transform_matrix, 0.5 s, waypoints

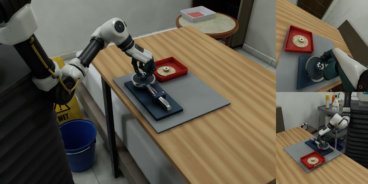R 456 -317 89, 0 0 -100, 36 -93 0, 19, tips 10 30 124, 25 65 125, 6 64 125, -10 43 56, -22 42 51. Base. Camera -399 -722 696, 72 36 -60, 44 -90 -2
matrix: 0.932 0.362 0.002 0.456 0.362 -0.932 -0.004 -0.317 0.001 0.005 -1.000 0.089; gripper: 0.019; thumb: 0.010 0.030 0.124; index: 0.025 0.065 0.125; middle: 0.006 0.064 0.125; ring: -0.010 0.043 0.056; little: -0.022 0.042 0.051
base: 0.000 0.000 0.000

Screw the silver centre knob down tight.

matrix: 0.899 0.438 0.000 0.457 0.438 -0.899 0.003 -0.316 0.001 -0.003 -1.000 0.109; gripper: 0.024; thumb: 0.009 0.028 0.123; index: 0.025 0.067 0.125; middle: 0.006 0.065 0.124; little: -0.021 0.041 0.051
